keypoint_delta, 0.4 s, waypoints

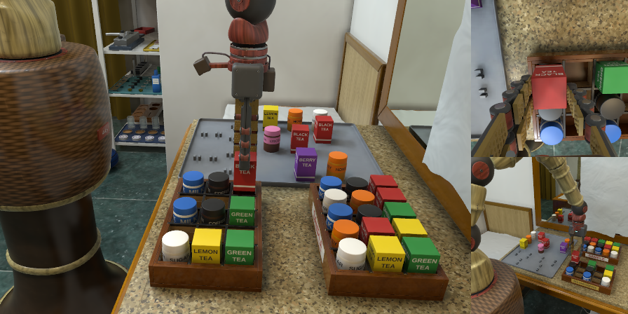R 24 337 703, -1 100 0, -5 0 -100, 41. Base. Camera 459, 1 44 90, 100 -2 0

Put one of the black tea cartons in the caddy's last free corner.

R499539500501501496501501505 B500500500
